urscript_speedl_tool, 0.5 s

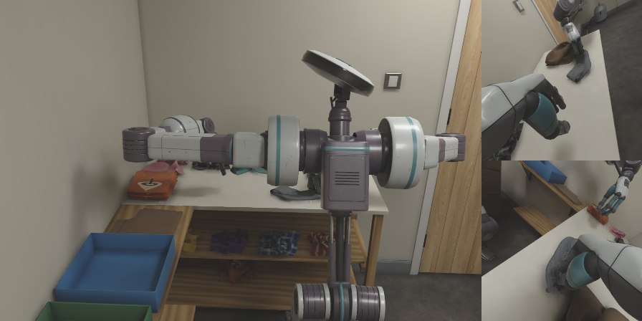R 369 981 1872, 2 100 2, -99 3 -15, 0, tips 21 49 154, 32 62 155, 5 63 155. L -58 884 1880, 0 100 -2, -88 -1 -47, 30, tips 21 -33 153, 30 -83 155, 6 -83 155. Base. Camera 1815, 0 41 91, 100 0 0

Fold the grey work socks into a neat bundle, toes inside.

speedl(in_tool([0.001, 0.021, -0.056, 0.14, 0.01, 0.03]), a=5) # right
rq_move(255) # right
set_thumb([0.000, 0.000, 0.000]) # right
set_index([0.000, 0.000, 0.000]) # right
set_middle([0.000, 0.000, 0.000]) # right
speedl(in_tool([0.000, 0.000, 0.000, 0.00, 0.00, 0.00]), a=5) # left
rq_move(190) # left
set_thumb([0.000, 0.000, 0.000]) # left
set_index([0.000, 0.000, 0.000]) # left
set_middle([0.000, 0.000, 0.000]) # left
set_base([0.000, 0.000, 0.000])
